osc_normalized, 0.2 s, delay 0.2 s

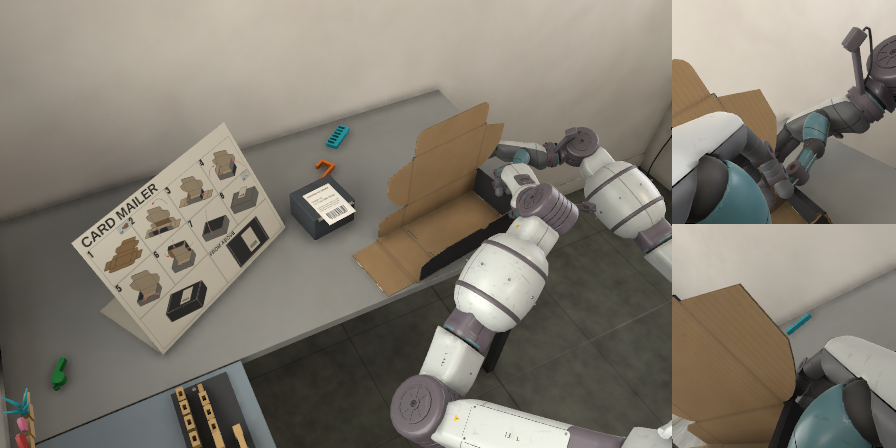R 897 -25 60, -30 90 -33, 95 30 -5, 90, tips 46 2 152, 30 112 155, 6 112 155. L 788 -16 95, 31 -16 -94, -92 19 -34, 38, tips 21 -28 153, 30 -87 154, 6 -87 154. Base. Camera 90 745 1081, 61 -27 -75, -41 -91 0

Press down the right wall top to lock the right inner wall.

[0.000, 0.000, 0.000, 0.000, 0.000, 0.000, -0.25, 0.000, 0.000, 0.000, 0.000, 0.000, 0.000, 0.000, 0.000, 0.000, -0.002, -0.001, -0.057, 0.000, 0.000, 0.000, 0.37, 0.002, -0.006, 0.000, 0.000, 0.000, 0.000, 0.000, 0.000, 0.000, 0.000, 0.000, 0.000]
